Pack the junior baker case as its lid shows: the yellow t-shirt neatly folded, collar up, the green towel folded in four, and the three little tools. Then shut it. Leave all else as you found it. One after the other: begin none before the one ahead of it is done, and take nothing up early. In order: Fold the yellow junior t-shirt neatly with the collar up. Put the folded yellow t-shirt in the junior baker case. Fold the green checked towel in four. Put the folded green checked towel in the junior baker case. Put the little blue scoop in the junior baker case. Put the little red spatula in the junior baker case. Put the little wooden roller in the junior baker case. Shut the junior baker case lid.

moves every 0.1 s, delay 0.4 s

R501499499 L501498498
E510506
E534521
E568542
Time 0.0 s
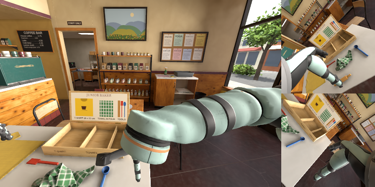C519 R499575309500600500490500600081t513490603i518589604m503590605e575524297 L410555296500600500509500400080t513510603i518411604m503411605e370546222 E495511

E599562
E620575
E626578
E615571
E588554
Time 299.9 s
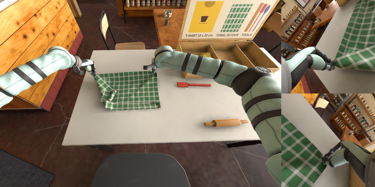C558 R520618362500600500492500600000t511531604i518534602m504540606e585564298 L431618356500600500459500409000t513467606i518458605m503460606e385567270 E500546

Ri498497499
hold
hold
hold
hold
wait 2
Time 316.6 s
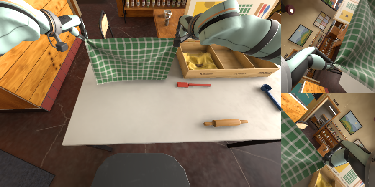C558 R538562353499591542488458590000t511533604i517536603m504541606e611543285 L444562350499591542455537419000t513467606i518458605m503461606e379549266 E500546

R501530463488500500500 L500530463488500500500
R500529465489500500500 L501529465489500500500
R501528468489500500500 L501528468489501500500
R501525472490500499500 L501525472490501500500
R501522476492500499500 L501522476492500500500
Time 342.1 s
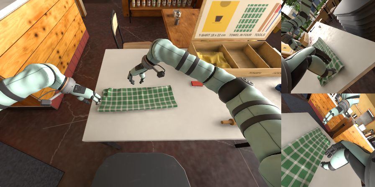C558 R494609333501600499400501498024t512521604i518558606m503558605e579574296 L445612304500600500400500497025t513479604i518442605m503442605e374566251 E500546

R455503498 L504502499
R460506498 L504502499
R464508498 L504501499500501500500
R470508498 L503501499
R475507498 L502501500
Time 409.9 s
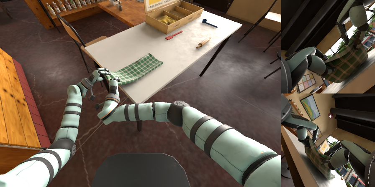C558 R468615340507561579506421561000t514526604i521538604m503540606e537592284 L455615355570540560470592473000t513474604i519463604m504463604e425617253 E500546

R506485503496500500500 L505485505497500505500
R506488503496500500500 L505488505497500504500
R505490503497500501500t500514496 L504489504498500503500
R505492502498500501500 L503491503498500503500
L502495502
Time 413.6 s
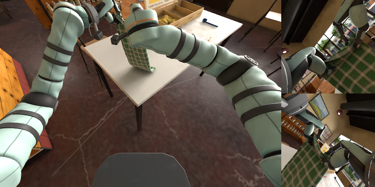C559 R496552360494577564493436576000t514527604i521540605m503539606e570557302 L480551373546569556457573446000t513474604i519463604m504463604e416581288 E500546

R509472493501492500500 L503472488500491500500
R510474492501491500500 L504474486500490500500
R511476492502490501500 L504476486500490501500
R511478492502490501500 L505477486500490501500
R510481492501491500500 L504480485500490500500
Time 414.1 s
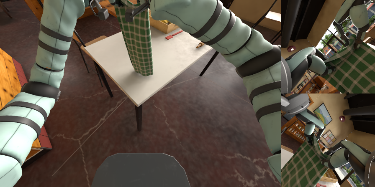C558 R501536360485576563482435574000t515527604i521540605m503539606e579548301 L483536371537570562465572440000t513474604i519463604m504463604e421573293 E500546

R509483491501491500500 L503483485500490500500
R508486492501491501500 L503485486500491501500
R508488493501492501500 L503487486500491501500
R506489492501493501500 L502489486500492500500
R505490491501493501500 L501490486500492500500
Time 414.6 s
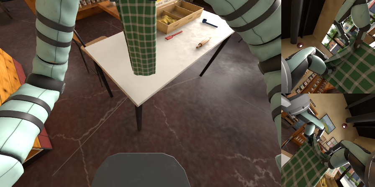C558 R506524356473574561470433568000t515527604i521540605m503539606e589543298 L486524363525569567476572435000t513474604i519463604m504463604e427567297 E500546

R504491491501493500500 L500492486500492500500
R503492492501493500500 L500492486501493500500
R503493492501494501500 L500493487501493501500
R502494492501494501500 L499494487501494501500
R502494493501494501500 L499494487501494500500
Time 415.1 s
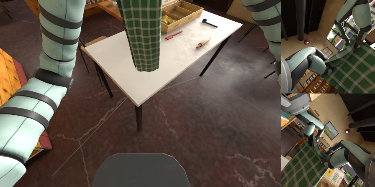C558 R510518351463572558461431561000t515527604i521540605m503539606e595542295 L489518356515569571487572432000t513474604i519463604m504463604e436564299 E500546

R502495493500495501500 L499495488501494500500
R502496493500496500500 L499496489501495501500
R501496494501496500500 L499496490501495501500t501486496
R501497495500496500500 L499496490500495500500
R501497495500496501500 L499497491500495500500
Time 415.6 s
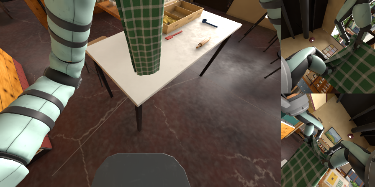C558 R511515347455571555455429554000t515527604i521540605m503539606e599542293 L489515349507567574495574433000t513474604i519463604m504463604e443563300 E500546

L498498494
R500498499 L498498497
hold
hold
hold
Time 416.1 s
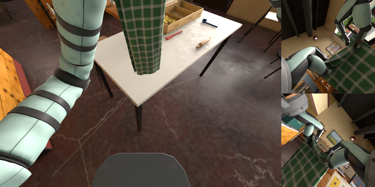C558 R511514344450570551451429550000t515527604i521540605m503539606e602542291 L490514344500566575501575434000t513474604i519463604m504463604e449564300 E500546

hold
hold
hold
hold
hold
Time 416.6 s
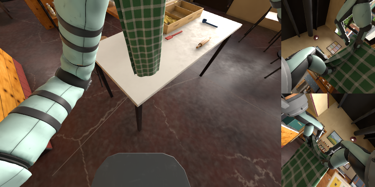C558 R511514344450570551451428550000t515527604i521540605m503539606e602542291 L490514344499566575501575434000t513474604i519463604m504463604e450564299 E500546

hold
hold
hold
hold
hold
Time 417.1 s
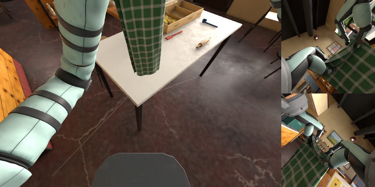C558 R511514344450570551451428550000t515527604i521540605m503539606e602542291 L490514344499566575501575434000t513474604i519463604m504463604e450564299 E500546

hold
hold
hold
E500496
E500482
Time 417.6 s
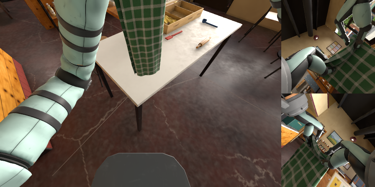C558 R511514344450570551451428550000t515527604i521540605m503539606e602542291 L490514344499566575501575434000t513474604i519463604m504463604e450564299 E500546

E500464
E500456
E500467
hold
hold
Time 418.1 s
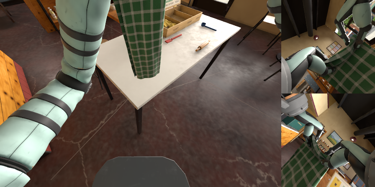C556 R511515343450570551451428550000t515527604i521540605m503539606e602543291 L490515343499566575501575434000t513474604i519463604m504463604e450564299 E500544

hold
hold
hold
hold
hold
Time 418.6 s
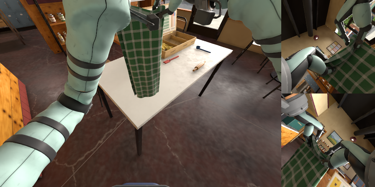C548 R511517341450570551451428550000t515527604i521540605m503539606e602546289 L490517341499566575501575434000t513474604i519463604m504463604e450567297 E500536

B502497502
B505491504
R502499501 B508484507
R505500502500500500500 B512477510
B515471513
B518466516
B521461519
B524455521
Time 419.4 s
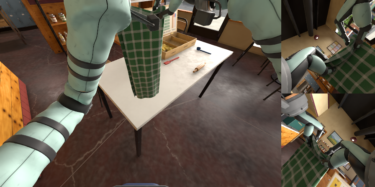C548 R511517342450570551451429550000t515527604i521540605m503539606e603546290 L490517342500566575501575434000t513474604i519463604m504463604e451567298 E500536

B526451523
B529448524
B531445526
B532442527
B533440528
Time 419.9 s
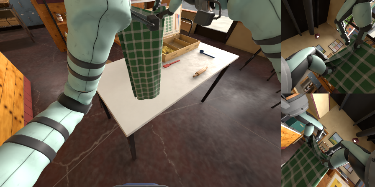C548 R511517342450570551450429549000t515527604i521540605m503539606e603546290 L490517342499566575501575434000t513474604i519463604m504463604e451567298 E500536

B533439529
B534438529
B534438529
B533439528
B532441527
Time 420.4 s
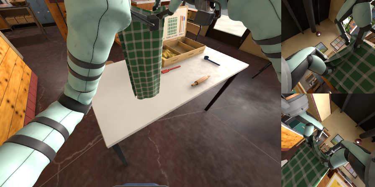C548 R511518342450570551451428549000t515527604i521540605m503539606e602546289 L490518342499566575501575434000t513474604i519463604m504463604e450567298 E500536

B532443527
B530446526
B527449524
B525454521
B523458519
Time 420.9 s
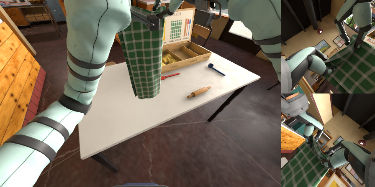C548 R511518341450570551451428549000t515527604i521540605m503539606e602546289 L490517342499566575501575434000t513474604i519463604m504463604e450567297 E500536

B520462518
B517468515
B514474512
B510481509
B507487506
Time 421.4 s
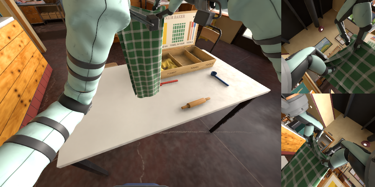C548 R511517341450570551451428549000t515527604i521540605m503539606e601546289 L490517342499566575501575434000t513474604i519463604m504463604e449567297 E500536

B503494503
B501497501
B502494502
B504487503
L503500501 B506480505
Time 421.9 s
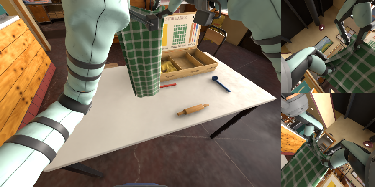C548 R511518341450570551451428549000t515527604i521540605m503539606e601546289 L490517341499566575501575434000t513474604i519463604m504463604e449567297 E500536

B508474506
B510468508
B512462509
B513456510
B515451512
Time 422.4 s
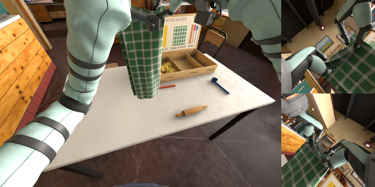C548 R512517342450570551450429549000t515527604i521540605m503539606e603546290 L490517342500566575501575434000t513474604i519463604m504463604e451567298 E500536

B517447513
B518443514
B519440514
B520437515
B520435516
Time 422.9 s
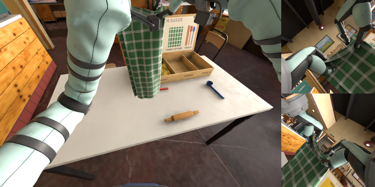C548 R511517342450570551450429549000t515527604i521540605m503539606e603546289 L490517342499566575501575434000t513474604i519463604m504463604e451567298 E500536

B521433516
B522432516
B521432516
B521433516
B521434516
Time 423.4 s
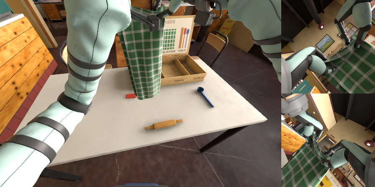C548 R511518342450570551451429549000t515527604i521540605m503539606e602546289 L490518342499566575501575434000t513474604i519463604m504463604e450567297 E500536

B520436516
B520438515
B519441514
B517445513
B516449512
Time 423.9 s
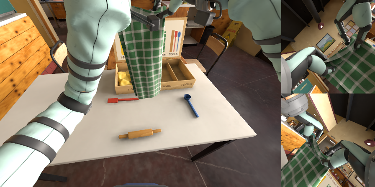C548 R511517341450570551451428549000t515527604i521540605m503539606e602546289 L490518342499566575501575434000t513474604i519463604m504463604e450567297 E500536

B514454511
B513458510
B511464509
B509471507
B507476506
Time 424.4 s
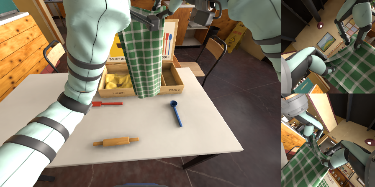C548 R511518341450570551451428549000t515527604i521540605m503539605e601546289 L490518341499566575501575434000t513474604i519463604m504463604e449567297 E500536

B506483504
B504490503
B501496501
hold
hold
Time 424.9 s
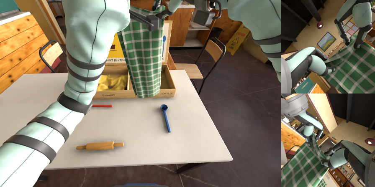C548 R511518341450570551451428549000t515527604i521540605m503539605e601546289 L490518341499566575501575434000t513474604i519463604m504463604e449567297 E500536

hold
hold
hold
hold
hold
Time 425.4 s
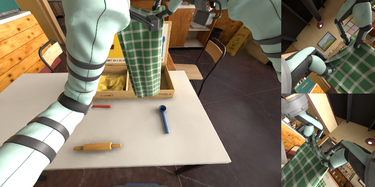C548 R511517341450570551450428549000t515527604i521540605m503539605e602546289 L490517341499566575501575434000t513474604i519463604m504463604e450567297 E500536

hold
R499498498 L499498498
hold
R500499500 L499499499
hold
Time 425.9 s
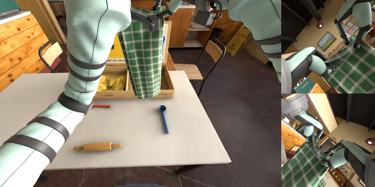C548 R511517341450570551451428549000t515527604i521540605m503539605e602546289 L490518342499566575501575434000t513474604i519463604m504463604e450567297 E500536

hold
hold
hold
hold
hold
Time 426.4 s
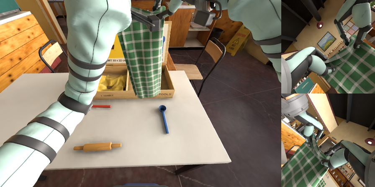C548 R511518341450570551451428550000t515527604i521539605m503539605e602546289 L490518342499566575501575434000t513474604i519463604m504463604e450567297 E500536

hold
hold
hold
hold
hold
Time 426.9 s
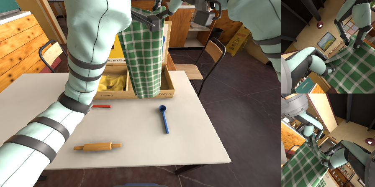C548 R511518341450570551451428550000t515527604i521539605m503539605e602546289 L490518342499566575501575434000t513474604i519463604m504463604e450567297 E500536

hold
R500498499 L499498500
R500499501500499500500 L499498501
R500499503 L499498502
R500499505500501500500 L499499505
R500499508500502499500 L499499509500501500500
R501499512 L499498512
R501500515499502499500 L499497516499501500500
R502500518499503499500 L500498519499502500500
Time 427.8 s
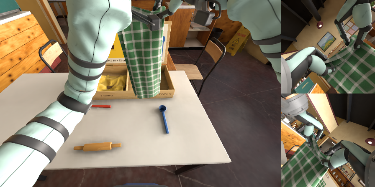C548 R511518343449570550451428549000t515527604i521539605m503539605e602546289 L490518343499566575501575434000t513474604i519463604m504463604e450567298 E500536

R503500520499503499500 L500498520499503500500
R503501521499503499500 L500498521499503500500
R502500520500503499500 L500498521499502500500e488489502
R502500519500503499500 L499498520499502500500
R502500516500503499500 L499498517
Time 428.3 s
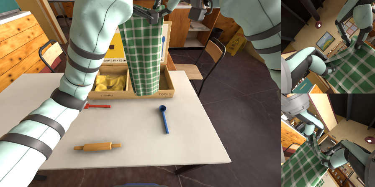C548 R512518350452571551452430552000t515527604i521539605m503539605e599546291 L491518351501567574500574433000t513474604i519463604m504463604e446564298 E500536

R502500513500502499500 L499497514500502500500
R502499510500502499500 L499497510
R502499507 L498498506
R502499503500501499500 L498498503
R501499501 L498498502
